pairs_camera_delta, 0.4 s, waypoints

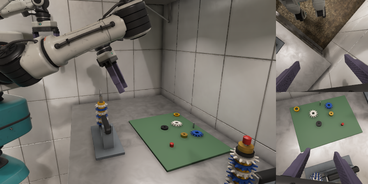R -67 -19 764, 42 88 23, -8 29 -95, 67. L -472 -196 920, 1 96 29, -92 -10 38, 128. Base. Camera 1272, -1 -96 -29

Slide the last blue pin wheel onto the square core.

R: position x=+153 y=+58 z=-3 rotation rx=-0.1 ry=+3.1 rz=+0.2 | L: position x=+0 y=+0 z=+0 rotation rx=+0.0 ry=+0.0 rz=+0.1 | base forward=+0 left=+0 turn_left=+0.0
